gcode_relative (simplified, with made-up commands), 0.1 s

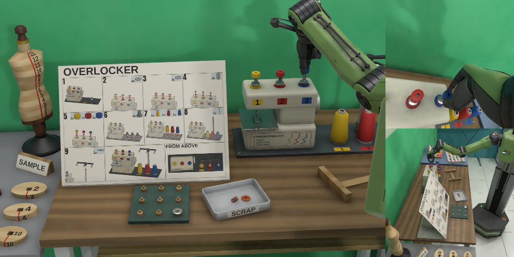R 542 -583 253, 0 0 -100, 17 -99 0, 10, tips 15 29 124, 15 64 125, 6 44 67, -10 40 59. Base. Camera -72 757 856, 54 -69 -48, -80 -60 -3

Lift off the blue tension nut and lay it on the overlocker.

G91 G1 X0.0 Y0.0 Z0.0 A0.0 B0.0 C0.0 S0.0
M100 (middle) 0.1 0.0 -1.5
M100 (ring) 0.0 0.6 -1.0
